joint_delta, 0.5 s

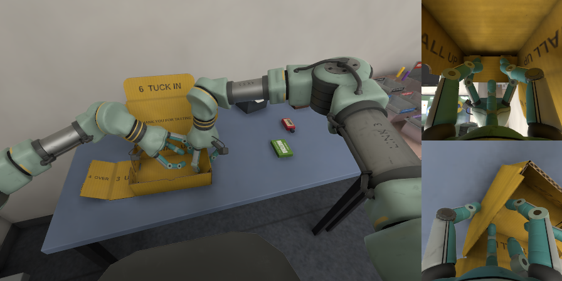R joints 98 21 -108 91 -105 84 134, 524 -67 38, 0 8 -100, 2 100 8, 52, tips 0 -30 147, 33 17 147, -29 17 147. L joints 73 31 -75 93 -97 69 63, 526 -12 72, -1 -71 -70, 87 34 -36, 35, tips 0 26 147, 23 -13 147, -20 -12 146. Torso joints 259. Base. Camera 108 -16 520, 71 -14 -69, -19 -98 0

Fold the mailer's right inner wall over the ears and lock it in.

R502494499498500503501454t500516495i479490494m519489494 L469440475460462463523502t500500500i500500500m498498501 B500500500
